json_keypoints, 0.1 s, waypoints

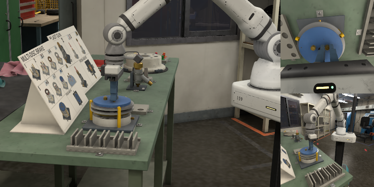R 653 -185 109, 0 -1 -100, 66 75 -1, 12. Base. Camera 1468 1197 545, -54 -80 -25, -83 55 2
{"arm": {"points": [652.8, -183.1, 229.3, 642.6, -196.9, 109.4, 663.6, -172.8, 109.1]}, "base": [0.0, 0.0, 0.000]}

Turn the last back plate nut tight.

{"arm": {"points": [652.0, -183.5, 229.9, 643.8, -187.5, 109.9, 662.9, -181.5, 110.0]}, "base": [0.1, -0.1, 0.001]}
